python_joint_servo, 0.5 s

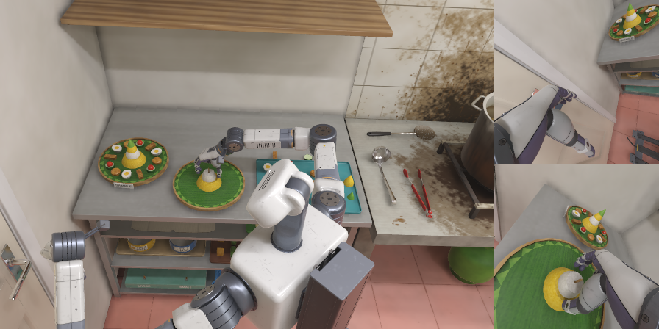R joints 88 55 -96 94 76 -47 20, 628 -248 78, 0 0 -100, 91 42 0, 71, tips 15 4 124, 24 90 126, 7 90 126, -10 41 65, -22 40 57. L joints 42 68 -10 117 68 -96 29, 492 386 245, 0 0 -100, -100 0 0, 96, tips 15 12 123, 21 -106 124, 4 -106 125, -13 -107 122, -28 -104 102. Torso joints 628. Base. Camera -299 550 1268, 49 -54 -68, -72 -70 4
right.servo_j([1.532, 0.956, -1.679, 1.640, 1.332, -0.813, 0.350])
right.gripper.move(0.071)
right.move_thumb(0.015, 0.004, 0.124)
right.move_index(0.024, 0.090, 0.126)
right.move_middle(0.007, 0.090, 0.126)
right.move_ring(-0.010, 0.041, 0.065)
right.move_little(-0.022, 0.040, 0.057)
left.servo_j([0.740, 1.180, -0.175, 2.042, 1.191, -1.683, 0.503])
left.gripper.move(0.096)
left.move_thumb(0.015, 0.012, 0.123)
left.move_index(0.021, -0.106, 0.124)
left.move_middle(0.004, -0.106, 0.125)
left.move_ring(-0.013, -0.107, 0.122)
left.move_little(-0.028, -0.104, 0.102)
torso.move(0.628)
base.move(0.000, 0.000, 0.000)

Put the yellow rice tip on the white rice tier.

right.servo_j([1.593, 1.203, -1.633, 1.805, 1.308, -0.930, 0.434])
right.move_index(0.024, 0.091, 0.126)
right.move_middle(0.007, 0.091, 0.126)
right.move_ring(-0.010, 0.041, 0.066)
right.move_little(-0.021, 0.039, 0.059)
left.servo_j([0.739, 1.181, -0.174, 2.041, 1.192, -1.682, 0.502])
